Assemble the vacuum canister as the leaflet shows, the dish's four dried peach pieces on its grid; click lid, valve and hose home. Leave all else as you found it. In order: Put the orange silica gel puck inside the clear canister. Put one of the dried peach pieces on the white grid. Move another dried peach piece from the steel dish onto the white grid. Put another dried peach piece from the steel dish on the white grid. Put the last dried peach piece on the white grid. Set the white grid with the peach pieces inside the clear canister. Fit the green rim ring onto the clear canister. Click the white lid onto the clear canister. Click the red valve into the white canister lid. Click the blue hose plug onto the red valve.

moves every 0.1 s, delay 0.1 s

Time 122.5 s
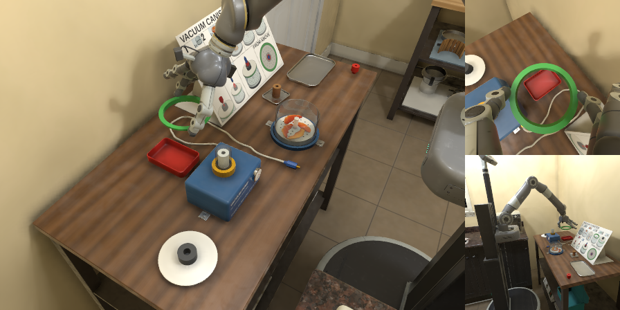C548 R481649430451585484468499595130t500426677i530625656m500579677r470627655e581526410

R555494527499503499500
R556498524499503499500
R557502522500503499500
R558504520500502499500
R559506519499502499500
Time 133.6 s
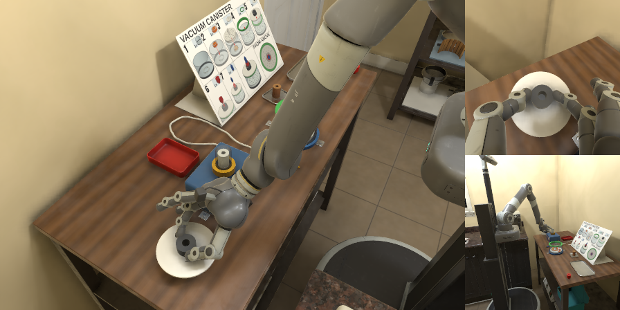C548 R477672346434569471457496590037t500468675i530597675m500528677r470599675e566536371

R510450515e534464522
R515450523500501500500e538464525
R519454528e541467528
R523459533
R526464537
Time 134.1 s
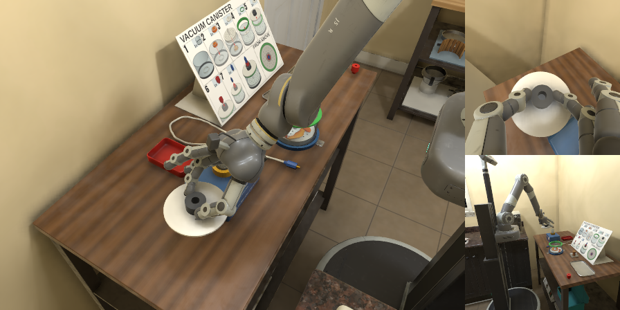C548 R486647359433569472458496591037t500468675i530595676m500528677r470599675e587517384

R528470541500501499500
R530476544
R532482546500501500500
R532486547
R533489547499501499500
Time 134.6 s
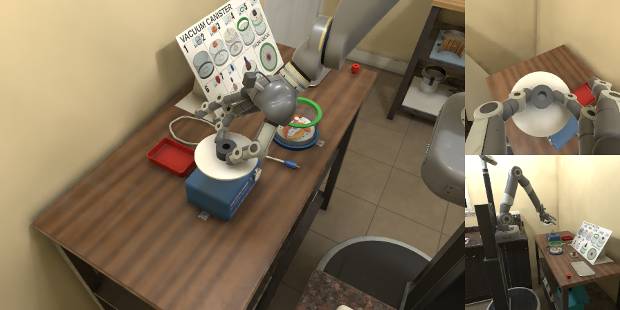C548 R503634383432569474460495592037t500468675i530595676m500528677r470599675e609508392

R533492547
R533495548500501499500
R533498549
R534502548499501500500
R534505549
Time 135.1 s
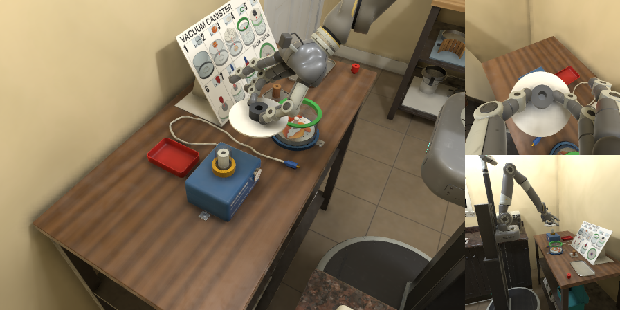C548 R521631409432569475462496592037t500468675i530595676m500528677r470599675e619505395

R534508549500501499500
R533511548500502499500
R532516546
R531521544
R528529539500501499500
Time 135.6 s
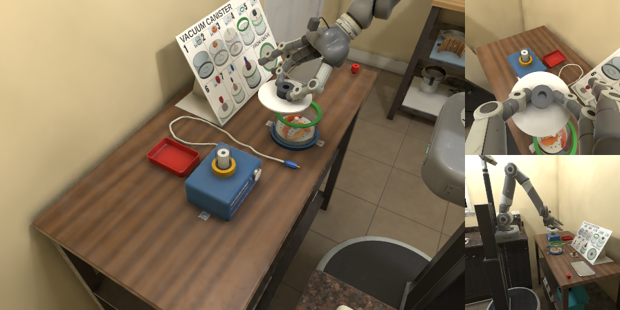C548 R539638435432569476464496593037t500468675i530595676m500528677r470599675e617508407

R524534534
R519534527500501500500
R516531522
R513526517
R510520513501501499500
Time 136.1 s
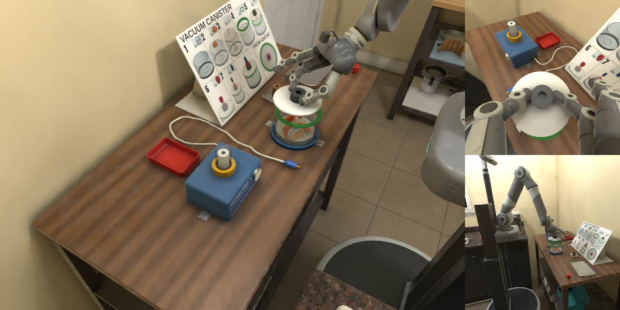C548 R549656449431569476465497593037t500468675i530595676m500528677r470599675e609518426

R506511507
hold
R500499500
hold
hold
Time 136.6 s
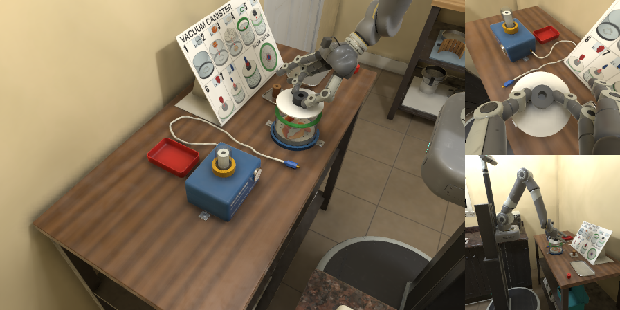C548 R551658451432570478465496594037t500468675i530595676m500528677r470599675e609520429

hold
R500505499
R500511498
R500512498
R500509499
R500506500
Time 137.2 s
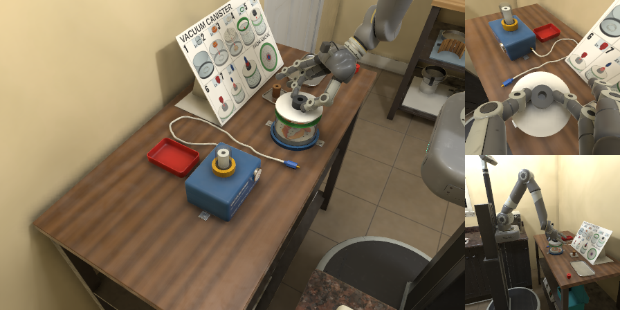C548 R551663451432570477465496594037t500468675i530595676m500528677r470599675e607522432

R500505500
R500505500
R500504500
R500503500
R500504500
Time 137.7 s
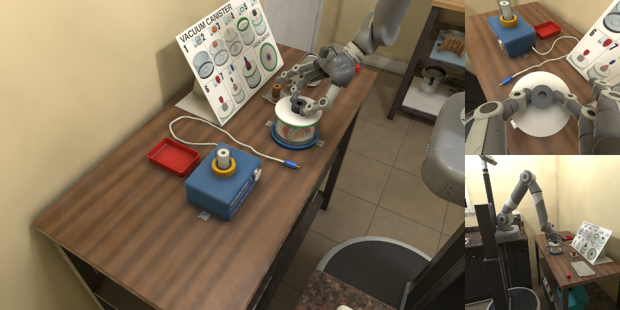C548 R551665451432570477465496594037t500468675i530595676m500528677r470599675e606524434

R500506500
R500508500
R500510500
R499510500e500507508
R499510500
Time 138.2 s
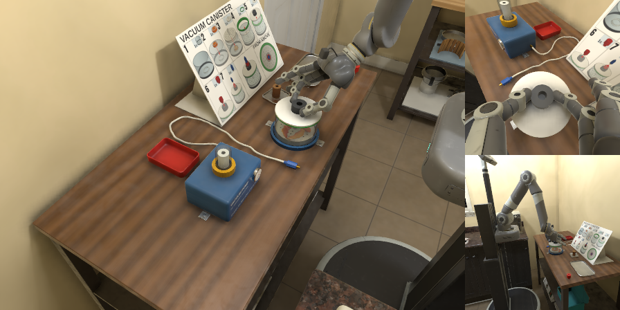C548 R551666450431569477465496594036t500469675i530595676m500528677r470599675e606525435

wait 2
R500509500
hold
R500507500
R500504500
R500502501
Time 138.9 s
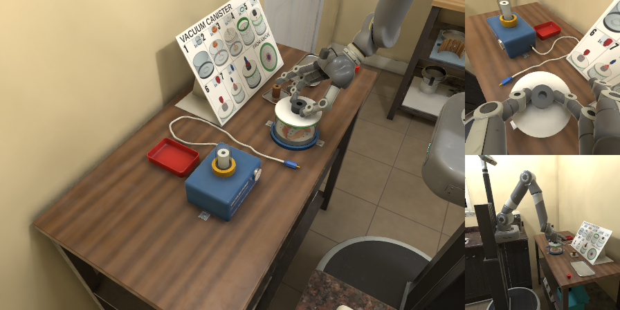C548 R551666450431569478465496594036t500469675i530595676m500528677r470599675e606524435

R501499501
R501498500
R500497500
hold
hold
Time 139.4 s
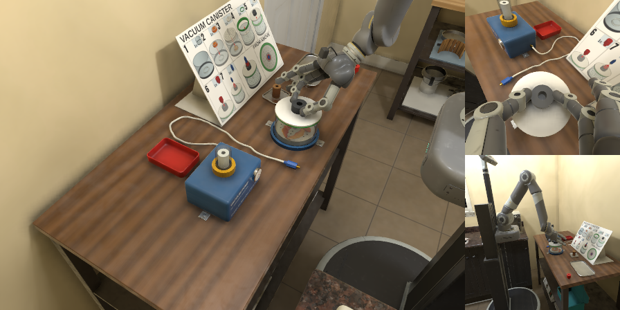C548 R551665450432570478465496594037t500468675i530595676m500528677r470599675e607524434

hold
hold
hold
R501501500t500513496m500480493
R501503500t500501500m500498500
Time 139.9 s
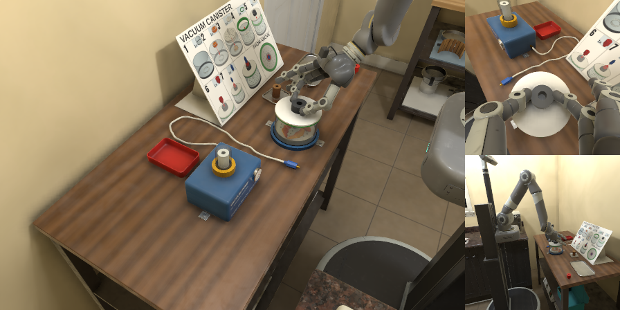C548 R551665451432570478465496594037t500468675i530595676m500528677r470599675e607524434

R500502500t500499500m500501500
R500502500t500498500m500502500
Rt500497500m500503500
R500499500t500495500i500507497m500505500r500506497
R500488500t500495500i500517491m500505500r500514491
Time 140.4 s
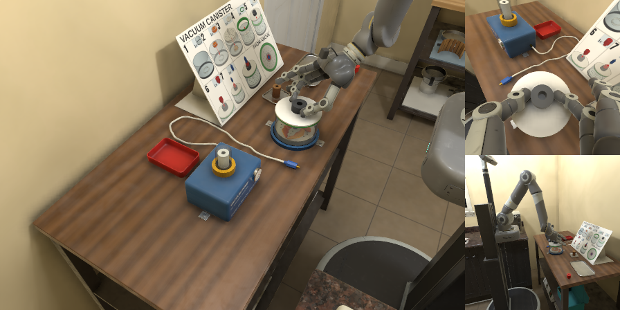C548 R551666451432570478465496594044t500465675i530595676m500532678r470599675e607524435

R502477501500501500500t500497500i500517490r500514491
R510476510500505500500i500514490r500512491
R520483522500510500500i500512491r500513490
R530495535500515501500i500511491r500510492
R537505543500519501500i500508493r500507494
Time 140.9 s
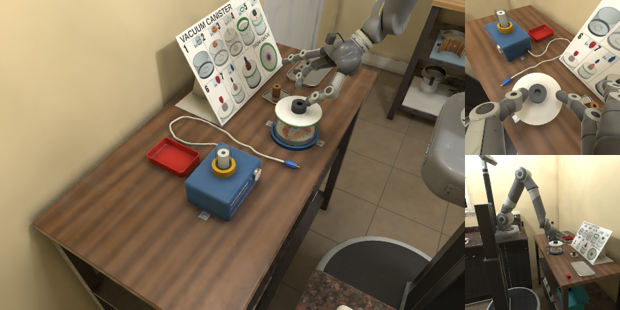C548 R559656460429569488480496598051t500462675i530620661m500536678r470622660e614518429

R540509546500521500500
R540509546500521500500
R540509546500521500500
R540509546501521499500i500501500
R540510546501521499500
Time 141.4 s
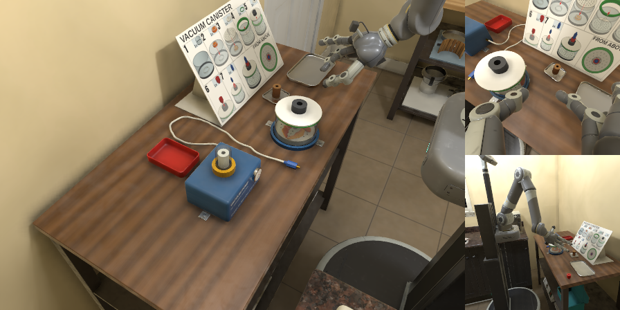C548 R579661484429569513515497599051t500462675i530624657m500536678r470624657e620522438

R540509546501522500500
R540509546501522500500
R540509546501521499500
R537509544500520499500
R534508541501519499500
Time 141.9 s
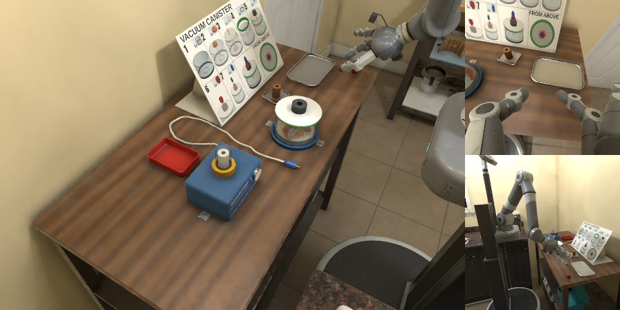C548 R603666512442570542555496583051t500462675i530625657m500536678r470624657e623529447

R530507536501517499500
R526506531501515499500
R520504525501512499500
R515503519501510499500
R508502511
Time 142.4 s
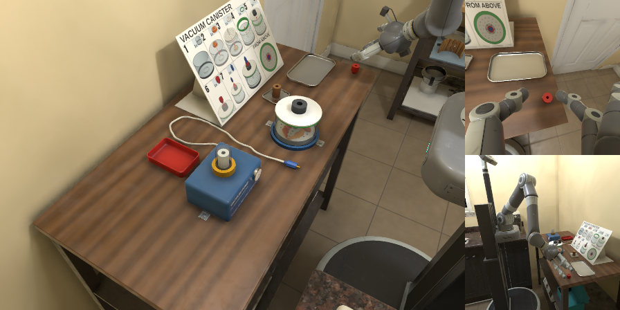C548 R617669527454570555573496568051t500462675i530625657m500536678r470624657e622534452

hold
hold
hold
hold
R497510502
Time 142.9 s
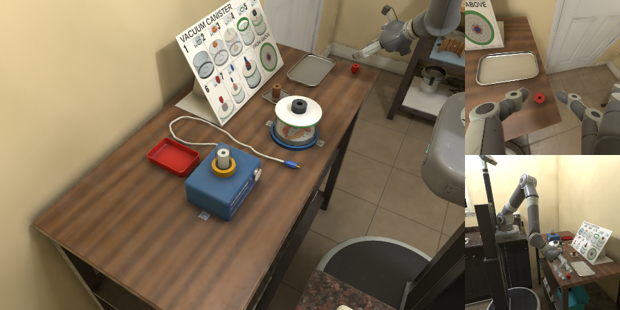C548 R618670529456570557575495566051t500462675i530625657m500536678r470624657e622534452

R495520504
R495526504
R497526503
R499523501
R499519500e502515511
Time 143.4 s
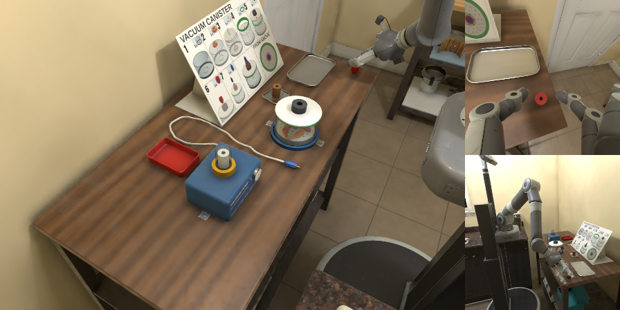C548 R616681531456570556575495566051t500462675i530625657m500536678r470624657e619545460

R500515500e502511508
R501510499
R500505499
R499501500
hold
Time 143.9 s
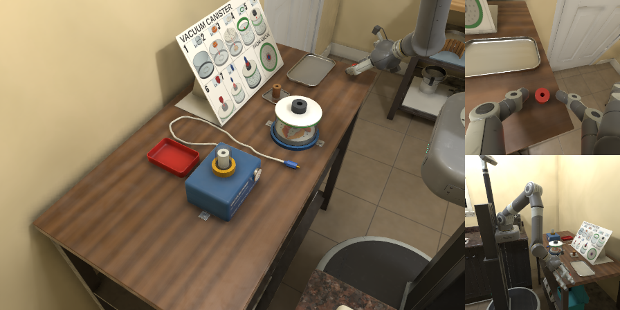C548 R616687531456569557575495566051t500462675i530625657m500536678r470624657e620548463

R500500500
Rt500503500m500497500
Rt500511500m500489500
Rm500489500
Rt500511500m500489500
Rt500511500m500490500
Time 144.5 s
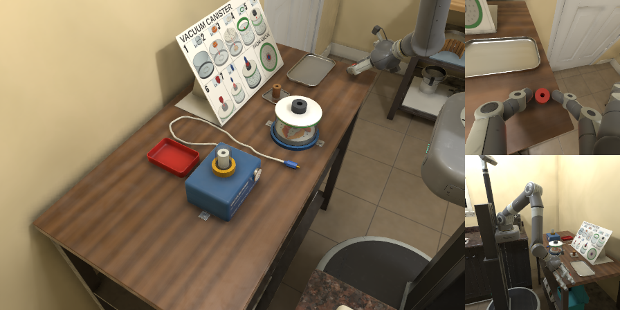C548 R616687531456570557575495566030t500472675i530625657m500526678r470624657e620548463

Rt500505499i500499501m500492498r500498502
Rt500512496i500496504m500480493r500493506
Rt500520492i500492507m500469485r500493506
Rt500522491i500491507m500468484r500492506
Rt500523490i500492507m500467484r500492506
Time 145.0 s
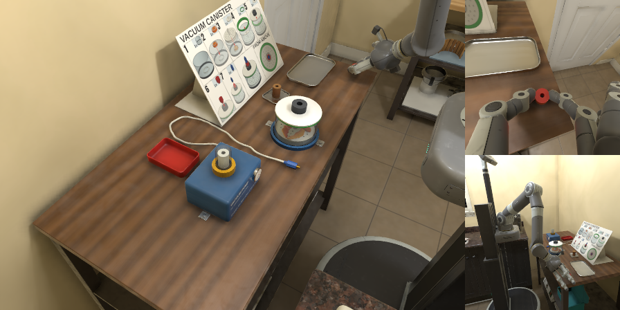C548 R616687531456570557575495566020t500476675i530618663m500520677r470617663e620548463

Ri500492506r500492506
Ri500492505r500492505
Rt500522491i500492505r500492505
Ri500494504r500492505
Ri500493504r500492505
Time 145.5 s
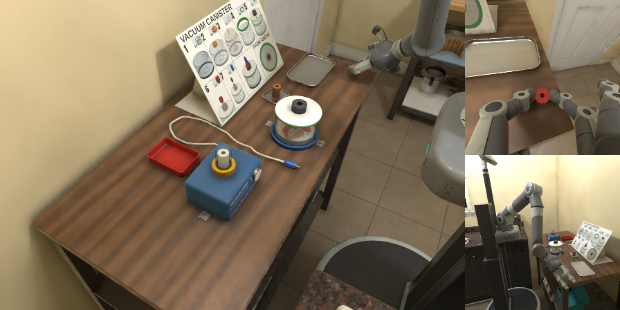C548 R616687531456569557575495566020t500476675i530606671m500520677r470605672e620548463

hold
Ri500498501
Ri500498501
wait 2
R500490500
R499478499i500498501
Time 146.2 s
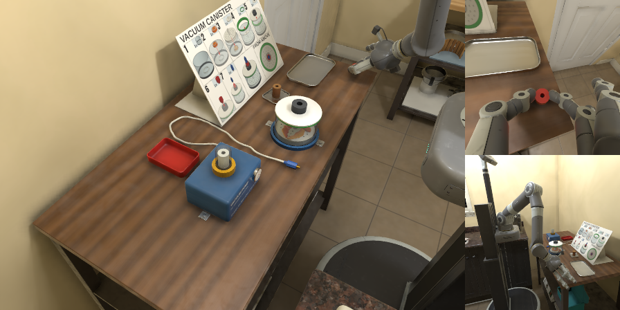C548 R616687531456570557575495566020t500476675i530600674m500520677r470599675e620547462

R496468495500498500500
R492463489500495500500
R482465478499490500500
R473469466499485500500
R468472461500482501500
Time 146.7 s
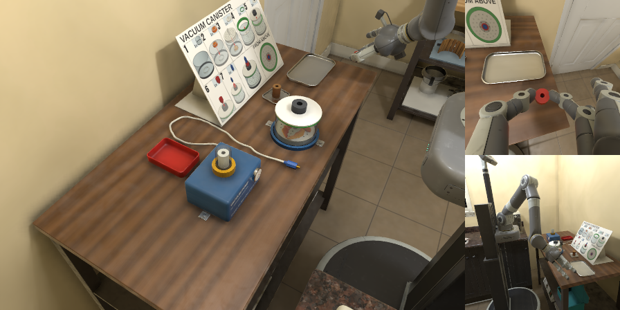C548 R610669523450570551568495573020t500476675i530598675m500520677r470599675e621531449

R467473460500481501500
R467475460499480500500
R465477459499480500500
R464481457499480501500
R464484457499479501500
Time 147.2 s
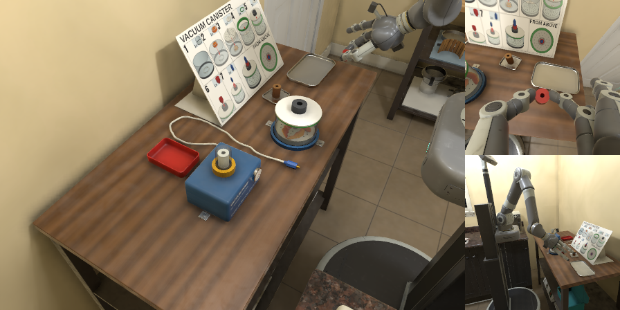C548 R591655501436570531539494592020t500476675i530598675m500520677r470599675e622519434

R464487457499479501500
R463491455499479500500
R462495455500479500500
R462499455500478501500
R463502457499479501500
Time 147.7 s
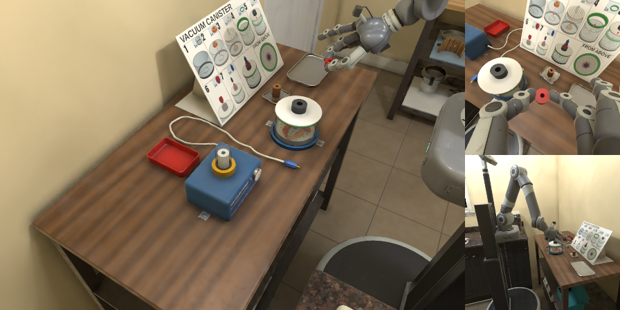C548 R571650476429570505501494600020t500476675i530598675m500520677r470599675e619515425

R465505459499480500500
R468506463499482500500
R473505468499485501500
R479505475499489501500
R484504481500491500500
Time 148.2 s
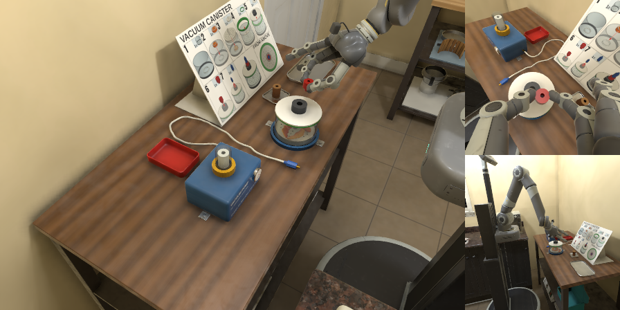C548 R554652455430569481469495595020t500476675i530598675m500520677r470599675e612517425

R491502489
hold
hold
hold
R500506499
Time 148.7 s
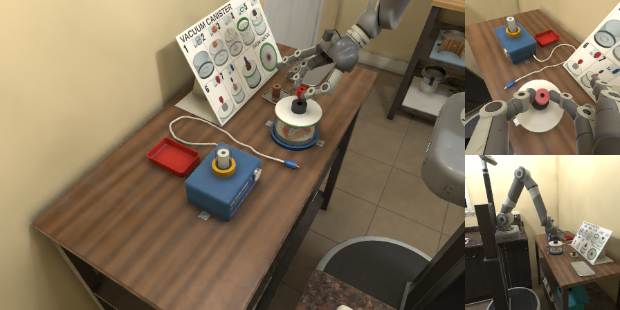C548 R551653451432569477463495593020t500476675i530598675m500520677r470599675e611517425

R500511498
R500511499
R500508500
R500506500
R500504499
